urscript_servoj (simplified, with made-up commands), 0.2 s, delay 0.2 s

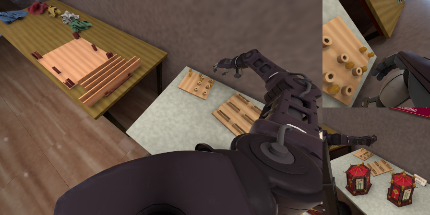R joints 59 64 -70 51 114 -44 -76, 551 -494 157, 19 -24 -95, 78 63 0, 40, tips 13 13 104, 20 66 105, 6 66 105, -8 34 55, -18 33 50. Torso joints 722. Base. Camera 114 -17 664, 46 -10 -88, -21 -98 0
servoj([1.0315, 1.1138, -1.2188, 0.8818, 1.9952, -0.7618, -1.3257])
rq_move(127)
set_thumb([0.013, 0.013, 0.104])
set_index([0.020, 0.066, 0.105])
set_middle([0.006, 0.066, 0.105])
set_ring([-0.008, 0.034, 0.055])
set_little([-0.018, 0.033, 0.050])
set_torso([0.722])
set_base([0.000, 0.000, 0.0000])

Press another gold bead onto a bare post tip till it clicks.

servoj([1.0326, 1.1149, -1.2186, 0.8837, 1.9938, -0.7613, -1.3239])
set_ring([-0.008, 0.033, 0.056])
set_torso([0.679])
set_base([0.000, 0.000, -0.0003])
